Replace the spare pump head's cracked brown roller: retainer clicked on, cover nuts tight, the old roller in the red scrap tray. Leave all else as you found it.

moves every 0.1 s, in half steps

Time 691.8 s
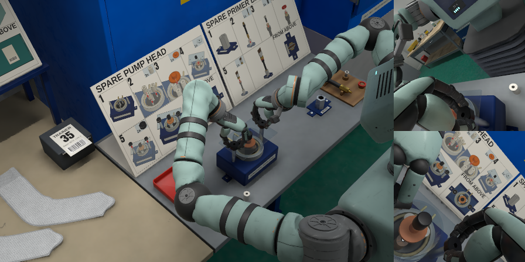C546 R540760509500600500437500578018t513524604i520554605m507556605e615703534 L519760488500600500400500500018t514476604i521446605m506444605e492737421

Rt502525489i497487495m498487494 Lt500477491i498511496m500512495
Rt502527489 Lt500480493i497509497m499511496
R504496499500498500500t503530486i498485494m499485493 Lt500483495i497508498m499510497
R504496499500496500500t502529487 L502496499500498500500i498508498
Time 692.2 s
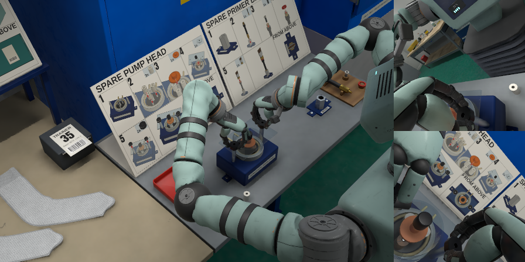C546 R540760509500600500436500577018t513524604i521554605m505556605e615704534 L519760488500600500400500500019t512477604i520446605m506444605e492737421

R504494499500478500500 L502496499500476500500e498520488
R504496499500444500500t502528488i497486495 L502498499500442500500t501481494m499510496
R504496499500416500500 L502498499500416500500t502479493i498510497m499511496
R504496499500400500500 L502496499500402500500t503477491i498511496m499513494
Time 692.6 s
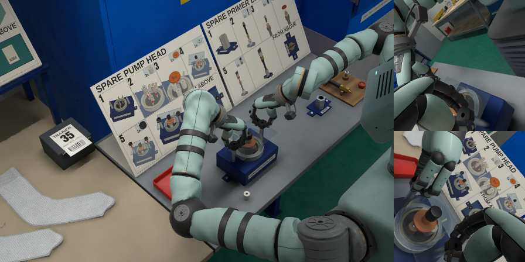C546 R541760508501600500408501539018t513525604i521554605m505556605e624710538 L519760488500600500412499453019t512476604i520446605m505444605e490742414

R504496499498394501500 L502498499502394499500t503475490i498512496m499514494
R504496500498392501500 L499498498502392499500t503474490
R502496499498392501500 L499496498502392499500t503471488i497514495m500515494e486488465
R500496500498392501500i497485494 L499496498502392499500t503471487m500516493
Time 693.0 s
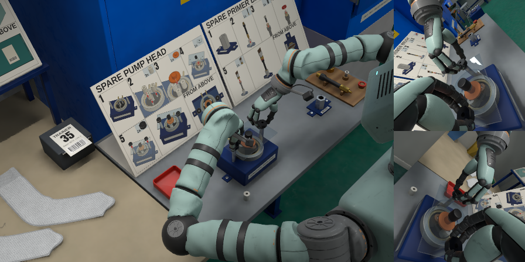C546 R541760509501600501409502459018t513525604i521554605m505556605e631720541 L519760488500600500475499403018t513476604i520446605m505444605e485741403

R500496500498392501500 L499498498502392499500m500515493
R501496497498392501500 L499498498500392500500t502473488e501452530
R501496497498392501500t501515495i498492498m500492497 L497496497500392500500t501486496i499507498m500508497
R499496498500392500500t501500500i501500500m500499500 L499496496500392500500t500501500i500501500m499500500
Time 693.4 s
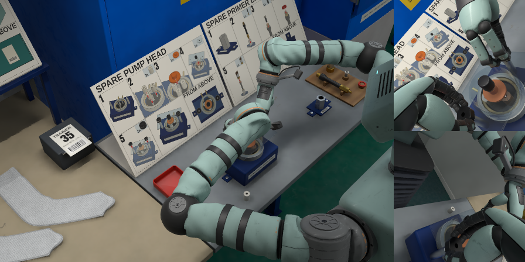C546 R541760509500600500470500405019t512524604i520555605m505557605e619726538 L519760488501600500555499417019t513476604i520445605m506444605e485730408

R499496496502418499500t501499500i500501500m500501500 L499496496501418502500i500499500m500499500
R500496496502466499500t500499500i500501500m500501500 Lt499501500i500499500m500498500
R502496495502520499500t499499500i500502500m500502500 L500496496501518502500t500501500i500498500m500498500
R500496496502570499500t499499500i500503500m500503500 L500496496500568500500t500501500i499498500m500497500
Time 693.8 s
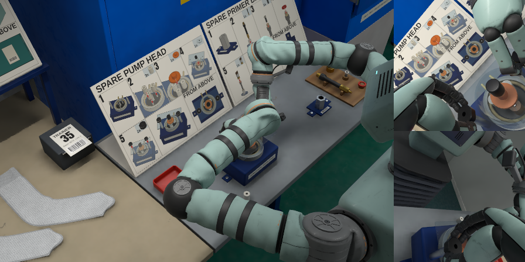C546 R541760509500600500487500401024t513521604i521556605m505558605e612726536 L519760488500600500569500428024t514479605i520443606m506442605e487723414

R501496497502598499500t500494500i500505500m500505500 L500496496500600500500t499506500i499494500m500495500e482586438
R501496497500608500500t500494500m500503500 L501496497500610500500i499494500m500497500
R501496497499608503500t500496500i499503500 L499498498502608499500t499504500
R502496499501608502500t500499500 L500498500502608499500t500501500i500499500e504550483
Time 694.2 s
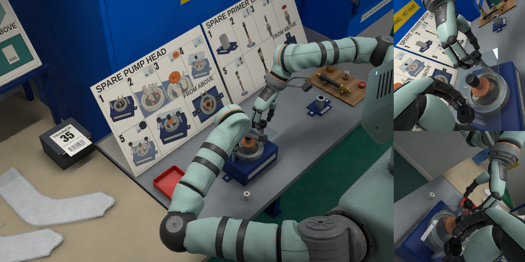C546 R541760509502600501415502448033t512516604i520561605m505562605e628723540 L519760487499600499488499401034t513484605i519436606m506438605e485737402

R502496499501608502500e527460503 L500496500502608499500i501501500
R501496497499608503500 L500496500502608499500
R501496497499608503500 L500498500502608499500
R501496497501608502500 L502498499500608500500
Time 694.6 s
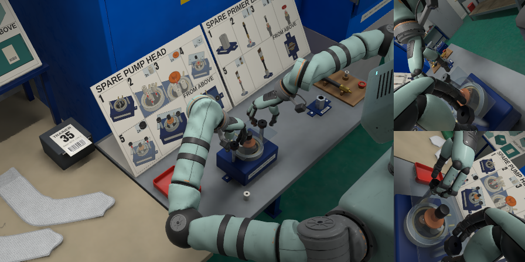C546 R541760509502600499404502527033t512516604i520562605m505562605e629713540 L519760488500600500418500443034t513484605i520438606m506438605e487742408

R501496497503602501500t500505500i500495500m501495500 L502496499500602500500t500494500i500507500m500505500
R501494497503594501500 L502496499500592500500
R499494498503570501500t500505500m500495500 L502496499501566502500t500494500i500507500m500505500
R499494498504532500500t500504500i501500500m500494500 L501496497499530503500t500495500i500505500m500505500
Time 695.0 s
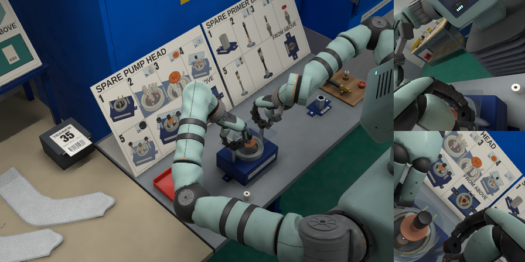C546 R541760509500600499436501577024t512521604i520558605m505557606e616703535 L519760488501600501400501498023t513478605i520444606m506443606e492737420

R503496497503506501500i500501500 L503496497499506503500t500499499i500503499m500501499
Rt501508498i499495499m500495498 Lt501483494i498510496m499508496
R501496497500478500500t503528489i498485496m499486493 L501498497500478500500t503467485i497517493m499515493
R501496497500444500500t506542476i497476491m498477487 L501496497500442500500t505458476i496522490m499520490e489528466
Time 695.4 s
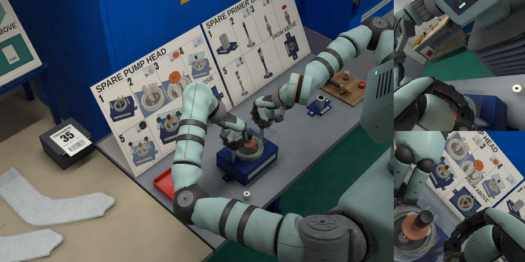C546 R541760509500600500427500568019t513524604i520555605m505556605e617704535 L519760488500600500401500486018t513476604i521446605m505444604e491737420

R503496497500416500500t507545470i497476489m498475485 L502496499500416500500t506457473i496524489m499522489
R504496499500400500500t506541476i496478491m498476487 L501496497500400500500t507456471m498524488
R504496499500394500500t505537480i497481493m498478489 L501496497500394500500t508459475i492518492m497522489
R502496499500394500500t505538479i499479492m498477489 L500496500502394499500t508464480i494516493m497519491
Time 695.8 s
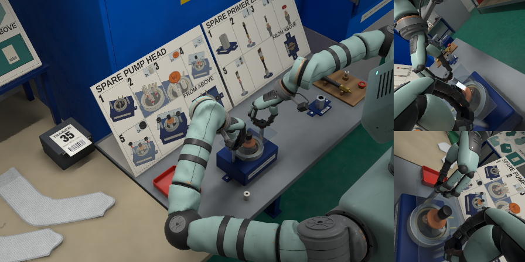C546 R541760508501600501400501498017t515526604i518556605m502555605e630714540 L519760487500600499438499421017t511475604i521448605m507443605e487742406

R503498501498394501500i501477491 L498496501502392499500t507470486i496514494m497516493e486488465
R500498500498392501500t502533483i499480492m502480490 L497496499502392499500t505477491i498512496m499512496
R500498496499392498500t501529487i497484494m498482491 L497496499500392500500t501480492i499511496m501509496
R502498495499392498500t502524491i494491497m497485494 L499496496500392500500t499482494i498510497m501509497
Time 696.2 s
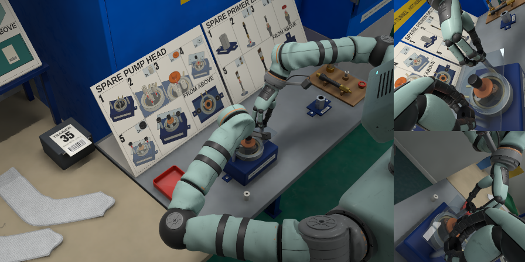C546 R541760509501600501426501433018t512525604i522553605m506556606e627723540 L519760488500600499506499400018t516475604i521446605m505444605e484735403

R501498497500392500500t501513496i498495498m499492497 L500496496502392499500t500490497i498505498m500505498
R499498498500392500500t501501500i502499500m503499500 L499496498500392500500t501500500i500501500m499501500
R500496496500418500500t501500500i503500500m502501500 L499496496501418502500t501501500i500499500m499500500e520444557
R500496496502464499500t501500500i502501500m502502500 Lt500501500i500499500m499499500
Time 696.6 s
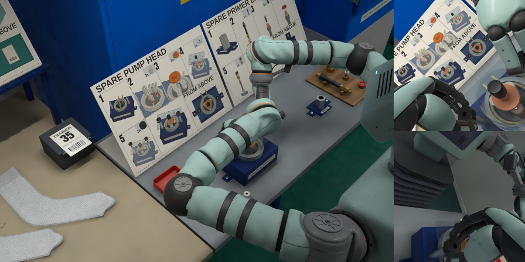C546 R541760509499600499494499400022t513521605i523554605m507557606e612725536 L519760488500600501574501433022t516478604i521444606m504444605e487721414

R502498495503518497500t500500499i502501500m501502500 L503496497500520500500t500500499i500498500m500498500
R502498495502570499500t500499499i502502500m501503500 L503496497498570501500t500501500i500498500m500497500
R501498497502598499500t500494500i500507500m500506500 L501496497498598501500t498507500i499493500m500493500
R502496499500606500500t501494500i498506500m499504499 L501496497500606500500m501495500
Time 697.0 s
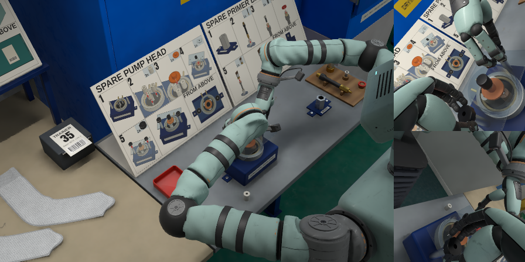C546 R541760509501600501443501418030t512518604i525559605m508562606e620725539 L519760488500600499528499404031t515482604i521439606m504438605e485730407

R502496499501608502500t500496500i496505500m498502499 L501498497502608499500t497504500m501498500e497562460
R502496499501608502500t500499500 L499498498502608499500i499500500
R501498497501608502500i498501500 L497498499501608497500t499499500i500501500
R501498497501608502500i499500500 L500498500499608498500e515526533
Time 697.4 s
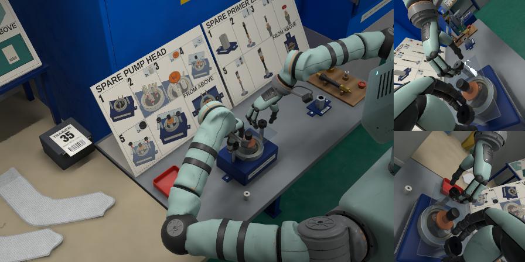C546 R541760509502600501401502486034t513516604i521562605m506563605e631717541 L519760487500600499448499414034t513484604i520438605m505438605e485740402

R501496497499608503500t500501500i499500500 L500498500500608500500
R502494499501608502500 L502498499500606500500
R501494497503604501500t500505500i500495500m500495500 L502496499500602500500t500495500i500506500m500505500
R499494498503596501500t500510500i500490500m500490500 L502496499500594500500t500490500
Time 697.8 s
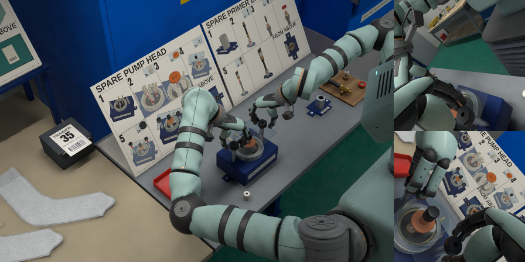C546 R541760508501600499421502562029t513518604i520560605m506560605e623706537 L519760488501600500402501478028t513481604i520441606m505440605e489739415

R500494500503568503500t501512498i499494499m499494498 L504496499501568502500t499496500i500506500m500505500
R502494499504532500500t500499500i499500500m500499500 L504496499501530502500t499497500i500506500m500505500
Rt501514496i499493498m499492497 Lt500493498i499505499m500504499
Rt504533485i498482494m499483493 Lt503472489i498513495m500512495
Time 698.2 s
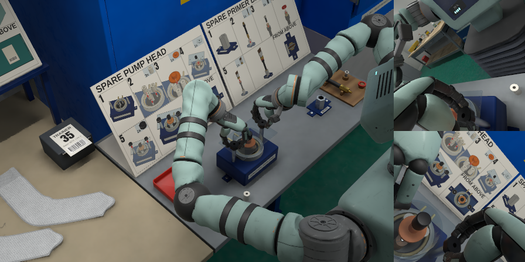C546 R541760509500600500437500578022t513522604i520557605m505557605e615700533 L519760488501600501400501500021t513478604i520445606m505444605e492736421

Rt507546471i496473488m499475487 Lt506457475i496521490m499520489
R502496499500498500500m499476487 Lt507454469i496524488m499523487
Rt506545470i495474488m499475486 L502496499500498500500t506455469i498526488m499524487
R504496499500478500500t506543472i494476489m500476487 L503496501498476501500t505456470i499527487
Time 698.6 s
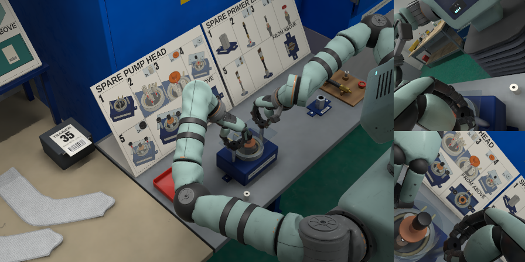C546 R540760509501600500434500576017t513525604i521553605m505555605e615700533 L519760488500600500400500496016t516474604i519446605m504445605e492736421

R504498499500442500500t505540476i495479491m499478489 L504496499498442501500t503458473i497525489m501522488
R504498499498416501500t504535481i496481492m499481491 L504496499501416502500t501462478i497522491m500520490e479530446
R504498499498400501500t503529486i496485494m499484493 L502496499501402502500t500467482i497517493m500517492
R504498499500394500500t503524491i496488496m499486495 L500496500502396499500t499472488i497514495m501513495
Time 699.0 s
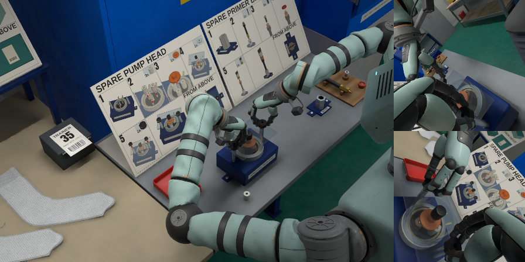C546 R541760508501600500404501529018t512525604i522554605m505556605e627710539 L519760488499600499418499443017t515475604i520446605m503445604e488741410

R502498499498392501500t503520493i497490497m499488496 L499496498502394499500t498477491i498512496m502511496
R502498499498392501500t503518494i497490497m500489496 L499498498502392499500t497479492i498510496m501510496e488486464
R502500499498392501500t503517494 L499498498502394499500t498482494i498510497m501509496
R502500499498392501500t503521492i497488496m500487494 L497498499502394499500t499482494i498508497
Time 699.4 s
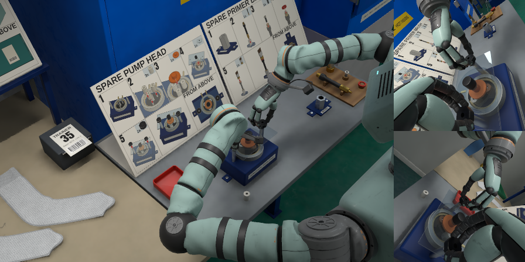C546 R541760509501600501420501441019t513524604i520555605m505556605e630719540 L520760488500600500496500400018t512475604i520446605m505443605e484737401

R501498497498392501500t503527489i498485495m500484493 L497498499500392500500t501477491i498511496m500513495
R501498497499392498500t501514496i499492498m500492497 L497496497500392500500t500488496i499506498m499507498
R501498497499392498500t500499500i501500500m500500501 L497496497500392500500t501500500i500500501m499500500
R500498496500418500500i500502500m499501500 L496496495501418502500t500501500i500499500m499499500
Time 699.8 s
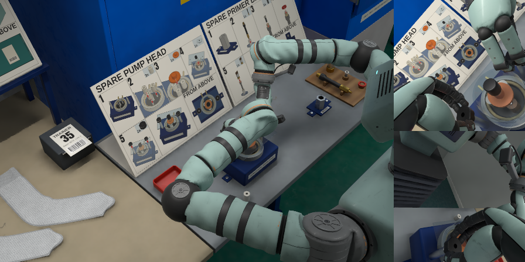C546 R541759509500600499487499401021t512522604i521555605m505557606e614724537 L519760488501600501569500427021t513477604i521445606m505443605e486723411

Rt501499500i500502500m500502500 L498496494499464503500t499501500i500499500m500498500
R500498496502520499500t500499500i499502500m500502500 L500496496498518501500t499501499i500498499m500498500e495526491
R500496496502570499500t500498500i500503500m500503500 L501496497500570500500t499502500i499498500m500497500
R500496496502598499500t500495500i500505500m500504500 L501498497500600500500t499506500i499494500m500495500
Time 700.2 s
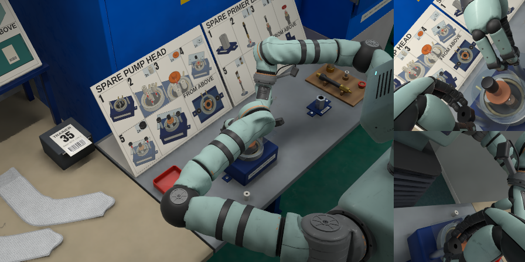C546 R541760509501600501461501408026t513520604i520558605m505560606e616725537 L519760488501600499548499412026t513479604i521442605m505440605e486726410

R501496497500608500500 L499496496501608502500t500505500i499495500m500497500
R502496499501608502500 L499496496503608501500i500497500
R504496499501608502500 L502498499502608499500e504550483
R502496499499608503500 L500498500500608500500
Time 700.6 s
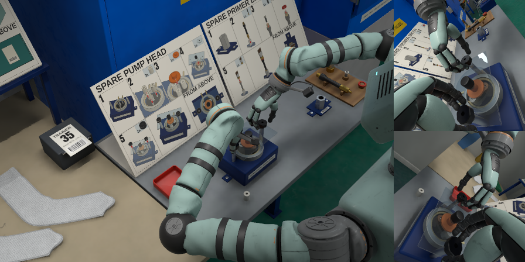C546 R541760509502600501406502467033t513516604i520562605m505562606e630718541 L519760487499600499467499406034t512484604i520438605m505437605e484738401

R501496497499608503500 L500498500502608499500t500500501
R501496497501608502500 L500498500499608498500
R499496498501608502500 L500496500500608500500
R499494498501604504500t500505500i500495500m500494500 L502496499500602500500t500495500i500505500m500506500
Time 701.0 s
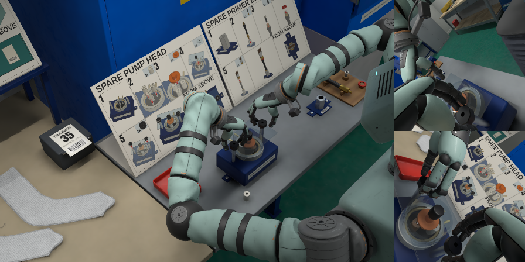C546 R541760509501600499411502546033t513516604i520562605m505562606e626707538 L519760488500600500408500461033t512484605i520438605m505437605e488739411

R501494497503594501500 L502496499500592500500t500494500m500510500
R501494497504568500500t500505500i500494500m500494500 L502496499501566502500t500494500i500505500m500505500
R501494497503530501500t500504500i500494500m500495500 L501496497499530503500t500495500i500505500m501500500
Rt500499500i500497500m500499499 L501498497499506503500t500499500i500503500m500501499
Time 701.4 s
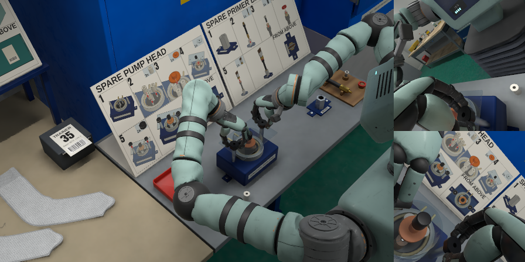C546 R541760509500600499436500577023t513521604i521556606m505557606e616699533 L519760488500600500400500499023t513478605i521444606m505442606e492735421

Rt502518495i498490497m500490496 L503498497t502481493i498509497m500512495
R503498497502478499500t504536483i497481492m499481490 L503496497500478500500t504467484i497516494m499520491e496516489
R503496497502444499500t507546470i496474487m499475485 L501496497500442500500t504465483i497516494
R504496499500416500500t506544471 L501496497500416500500t504466483i498517494m499520491
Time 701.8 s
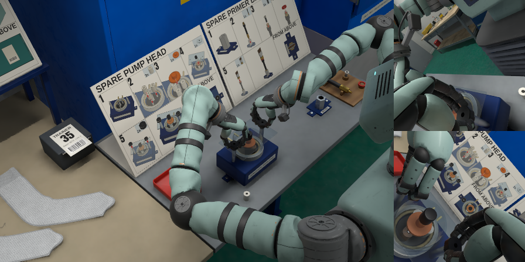C546 R541760508501600500422500563018t514525604i520554605m504555605e620703536 L519760488500600500402500478018t513475604i520445605m505444605e490738417

R504496499498400501500t506544471i496474488m500474486 L502496499500400500500t504465482i498518493m499521491
R504496499498394501500t505542473i497474488m500475487 L502496499500394500500t505463479i497519492m498522489
R502496499500392500500t504539477i498476489m501477488 L501496497502392499500e483498446
R502496499500392500500t503534482i498479492m500479490 L500496496502392499500t504465482i497516494m496520491
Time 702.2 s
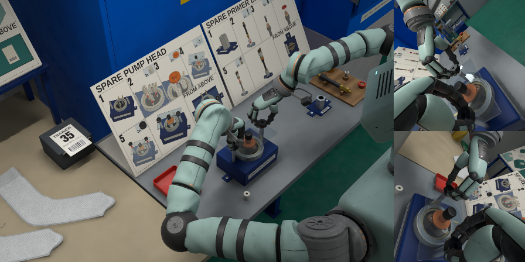C546 R541760509501600501403502478018t514525604i519555605m503555605e631713540 L519760488500600500456500410018t513476604i520446605m509444605e485739403

R502498499498392501500t502529487i498483494m500483492 L499496496502392499500t504469486i498514495m495517493
R500498500498392501500t501524490i499485495m501485494 L499496498502392499500t503473489i498512496m496516494e497462508
R501496497498394501500t500520493i497488496m501487495 L499498498500392500500t502477491i498511497m499514495
R501498497498394501500t500511497i499494498m501493498 L499498496500392500500t500488496i499506498m500507497
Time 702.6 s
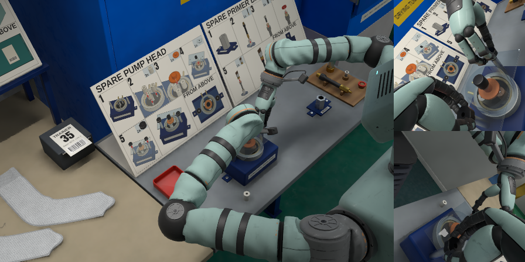C546 R541760509500600500442500419018t513524604i520554605m504556606e624722539 L519760488501600500527499404018t515475604i520445605m504444605e484730404

R501498497500392500500t501501500i501500500m500499500 L499496496500392500500t499500500i500501500m501500500
R500496496502418499500t501500500i501501500m499501500 L499496496501418502500t499501500i500500499m501499500
R500496496502464499500t501500500i501502500 Lt499501500i500499500m500498500
R500496496502520499500t500500499i500502500m500502499 L502496495500518500500t499500500i500498500m500497500
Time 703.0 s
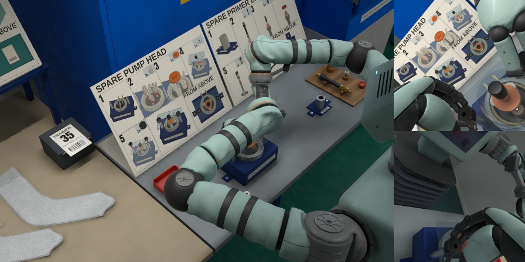C546 R541759509500600500493500400023t513521604i521556605m504557606e611724535 L519760488500600500573500431023t515478604i521443605m505442605e488718415

R500498496502572499500t500499499i500503500m500503499 L503496497500570500500t499501500i500498500m500497500
R500498496502598499500t500493500i499506500m500507500 L501496497500600500500t499507500i500493500m500495500e478584438
R501496497500606500500t500493500m501505500 L499496496502608499500t499506500i499493500m500497500
R502496499501608502500t500496500i499503500m501502500 L499498498502608499500t499504500i499496500
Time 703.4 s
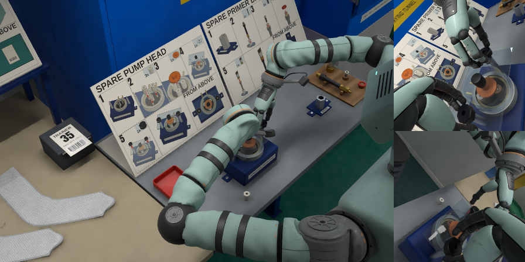C546 R541760509501600501435502424033t513516604i521561605m504563605e625722540 L519760487500600499519499402033t514483605i520437605m505438605e484732403

R502496499501610502500 L500496500502608499500t499501500i500501500
R504496499499608503500t500501501 L500496500502608499500i500502500e509540507
R504496499499606503500 L500498500502608499500
R501496497501608502500t500501500 L500498500501608497500
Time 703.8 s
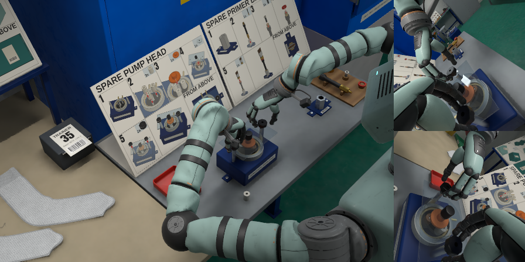C546 R541760509502600500400502507034t513516605i520562605m505563605e631711540 L519760487500600500431499427034t513484605i520438605m505438605e486739404

R499496496501608502500 L500496500500608500500
R499494498503602503500t500506500i500495500m500495500 L502496499500602500500t500495500i500505500m500505500
R502494499503596501500t500505500 L502496499500594500500
R501494497503570501500i500495500m500495500 L502496499501568502500t500495500i500505500m500505500
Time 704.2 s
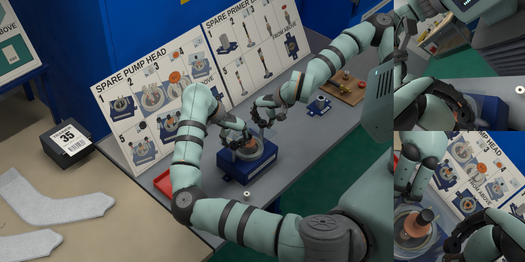C546 R541760509500600499431501572025t513520605i520558605m505558605e619701535 L519760488501600501400501493026t513480605i520442605m505442606e490736418

R501494497503532501500t500504500i500494500m500495500 L501496497501530502500t500495500i500505500m500506500
Rt500504500m500495500 Lt500496500i500505500
R501498497502500499500t500501500i500499500m500499500 Lt500495500i500501500m500500499
R501498497t502520493i498490496m500491495 Lt502481494i499509497m500510495
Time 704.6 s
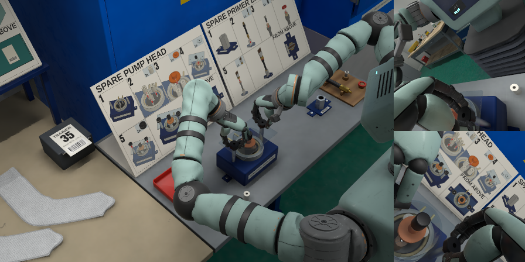C546 R541759509500600500437500578022t513521605i520556606m505556606e615698533 L519759488500600501400500500021t513478605i520444606m505443606e492735421

Rt504536482i497481492m499482491 L501498497t504466484i497517493m499518491
R503498497500496500500t506542475i496477490m499478488 L504498499498496501500t503471487i498515495m499516493
R504496499500476500500t506543473i496476489m499478488 L504496499498476501500i498515495m500517493
R504496500500444500500i499474488 L504496499501444502500
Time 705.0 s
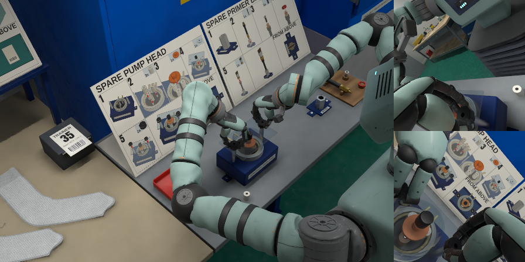C546 R540760508501600500427500568017t516526604i519555605m503555605e617700534 L519760488500600500401500486018t513476604i521446605m506444605e491735419

R504496500500416500500t503542473m501478488 L504496499501416502500m500517493e478530444
R502496499500400500500t501538477i497477490m501479489 L501496497502400499500t503471487
R501496497498394501500t499534481i498480492m500482491 L499496496502394499500
R504498499498392501500t498530486i500482494m501485493 L499496498502392499500t503472488i497513496m499516494
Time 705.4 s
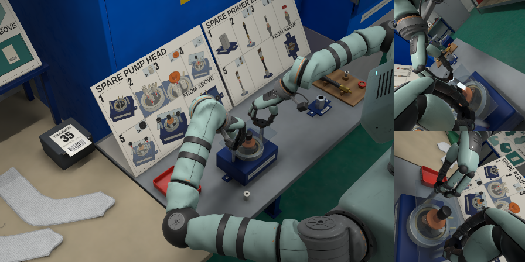C546 R541760509501600501400501499017t516526604i518556605m502555605e630710539 L519760488499600499439499421018t513476604i521447605m506444605e486739406

R503496501498392501500t497527488 L499498498502392499500t503475490i497512496m499515494
R500496500498392501500t497525489i499483494m502486494 L499498496502394499500t502476491i497511496m499514494e492472484
R499498498498392501500t498523490i498486495m501486494 L499498496502392499500t502479492i497510496m498513495
R499498498500392500500t499521492i498489496m501488495 L499498496500392500500t502481494i498510497m498512496
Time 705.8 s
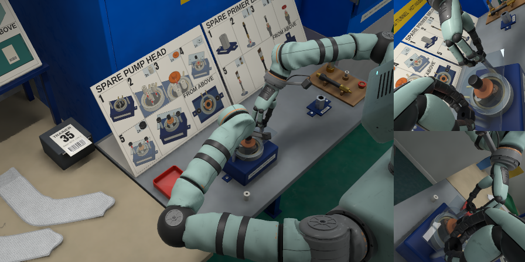C546 R541760509501600500433501425018t511524604i521554605m505556605e627720540 L519760488500600500517500401018t513476604i520446605m506444606e484732402

R499496498500392500500t500511497i499495499m500493498 L499498496500392500500t501490497i499505498m499506498
R499496498500392500500t502501500i500501500m499499500 L499496496500392500500t499500500i500501500m501500500
R499496496500416500500t502500500m499500500 L499496496501418502500t499501500i500499500m501499500
R500496496t501500500i500502500m499501500 L499496496501464502500t499501500i500499500m501499500
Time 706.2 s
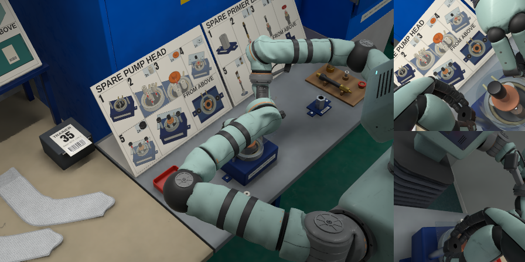C546 R541759509500600500492500400022t513522604i521556605m504557605e612723536 L519760488500600501573500431022t514478605i521445605m506443606e487717414

R502496495502518499500t500499500i500502500m500502500 L500496496500518500500t500501500i500498500m501498500
R500496496502568499500i500503500m500503500 L502496495498570501500t500502500i500498500m500497500e480566454
R501498497500598500500t500494500i500506500m500506500 L500496496499600503500t499506500i499493500m500494500
R501496497500608500500t500493500m501504500 L501498497501608502500t499505500
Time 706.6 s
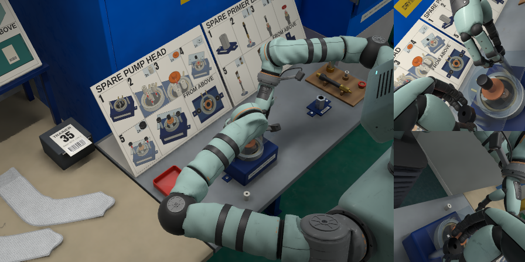C546 R541760509501600501443501418030t513518604i521560605m504561605e621722539 L519759487500600499528499404031t513482605i521439606m506438606e485727406

R502496499500608500500t500495500i499503500m501502500e563462512 L499498498502608499500i499496500m499498500
R503496501501608502500t500499500 L499498498502608499500t500501500i499500500
R502498499501608502500t500501500 L498498501502608499500i500501500m499501499
R501496497499608503500 L498496501500608500500e515530533
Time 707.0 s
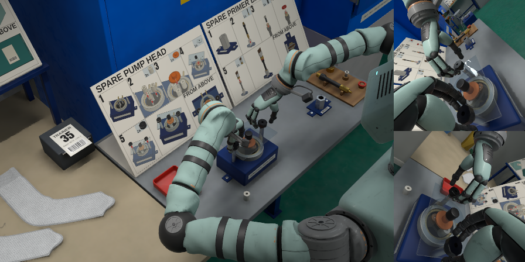C546 R541760509502600501403502476034t513515604i520562605m505562605e631712540 L519760487499600500458499409034t513484605i520438605m505437606e484736402

R501496497501608502500 L502496499500608500500
R501496497501608502500 L502498499499608498500
R501494497503602503500t500505500i500495500m500495500 L502498499500602500500t500495500i500506500m500505500
R499494498503594501500 L502496499500594500500m500510500
